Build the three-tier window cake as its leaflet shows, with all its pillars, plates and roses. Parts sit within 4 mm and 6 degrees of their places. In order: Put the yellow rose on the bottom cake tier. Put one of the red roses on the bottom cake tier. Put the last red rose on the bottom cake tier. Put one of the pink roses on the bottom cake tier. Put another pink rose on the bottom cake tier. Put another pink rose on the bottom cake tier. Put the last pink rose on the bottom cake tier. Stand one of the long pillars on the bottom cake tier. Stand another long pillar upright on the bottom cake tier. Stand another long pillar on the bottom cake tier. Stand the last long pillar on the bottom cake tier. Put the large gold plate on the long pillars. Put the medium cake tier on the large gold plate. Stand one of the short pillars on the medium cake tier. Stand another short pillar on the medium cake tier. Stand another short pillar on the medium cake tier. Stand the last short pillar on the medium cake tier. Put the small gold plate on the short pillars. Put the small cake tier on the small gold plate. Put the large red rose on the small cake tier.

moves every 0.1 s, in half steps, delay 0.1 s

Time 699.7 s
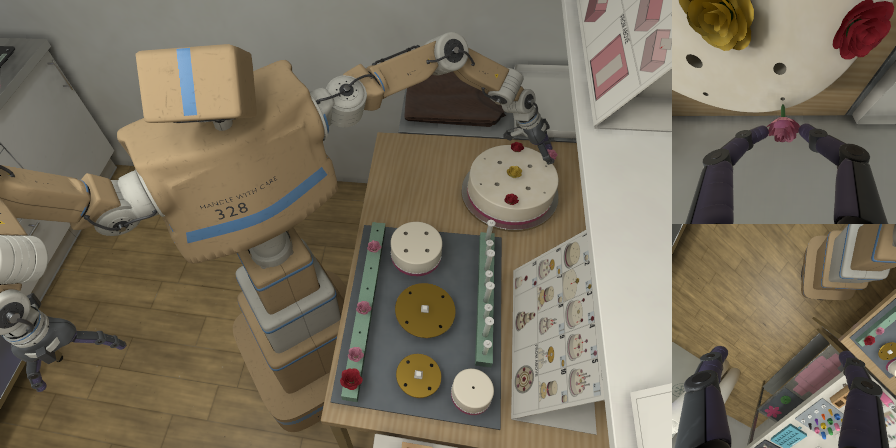C554 R361707333500600500588500548126t500426646i500574647e333636382 L629791513553585493514500599035t500526646i500474646e546698518

hold
hold
L497502500502500501500
L496508499
L496512499
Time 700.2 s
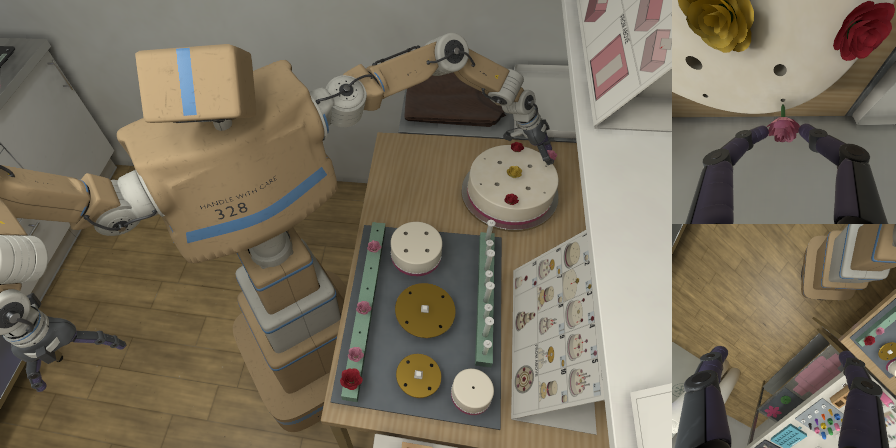C554 R361707333500600500588500548126t500426646i500574647e333636382 L629792513552585493514499599035t500526646i500474646e547699517

L498514499
L497520500
L497522500
L497524500501500498500
L497524500
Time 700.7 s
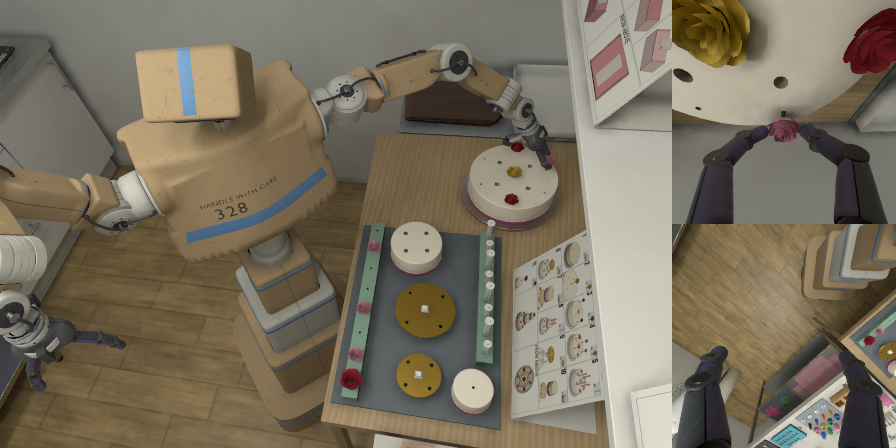C554 R361707333500600500588500548126t500426646i500574647e333636382 L629799512552585494514499599035t500526646i500474646e549702513

L497512500
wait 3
Lt500494498i500508498
Lt500501500i500501500
L497496500t500502500i500498500
Lt500504500i500496500
